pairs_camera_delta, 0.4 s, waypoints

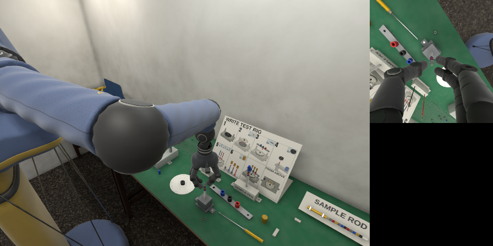R 88 264 907, 5 85 52, -100 5 2, 16, tips 0 -20 176, 15 19 178, -15 18 178. Base. Camera 1653, -5 -85 -52

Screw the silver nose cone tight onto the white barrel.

position x=-6 y=+1 z=-2 rotation rx=-2.0 ry=-38.0 rz=-23.1 grip=-1 thumb thumb_x=+0 thumb_y=+0 thumb_z=+0 index index_x=+0 index_y=+0 index_z=+0 middle middle_x=+0 middle_y=-1 middle_z=+0 | base forward=+0 left=+0 turn_left=+0.0
